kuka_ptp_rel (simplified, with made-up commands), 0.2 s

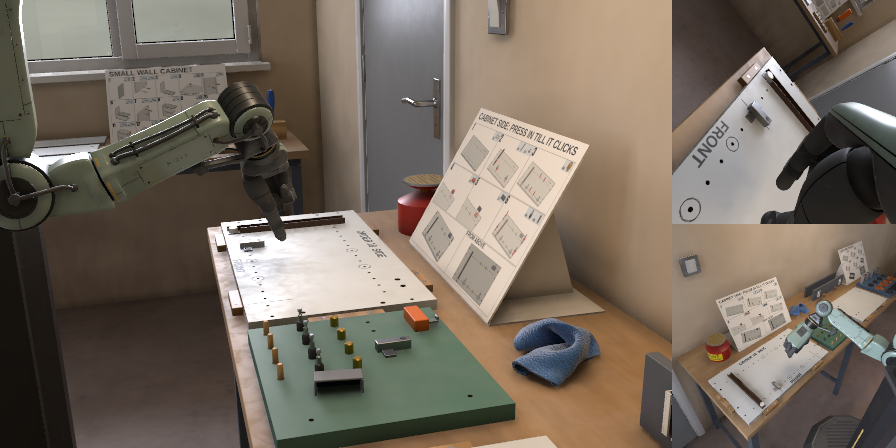R joints -52 -7 118 35 -87 -80, 223 380 79, 20 21 -96, -68 73 2, 13, tips 20 34 148, 21 79 150, 7 52 90, -13 48 80. Torso joints 733. Base. Camera 1021 -616 457, -54 79 -28, 83 55 -4

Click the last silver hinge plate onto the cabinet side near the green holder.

PTP_REL {A1 8.04, A2 1.67, A3 -1.71, A4 3.14, A5 -4.53, A6 -6.05}
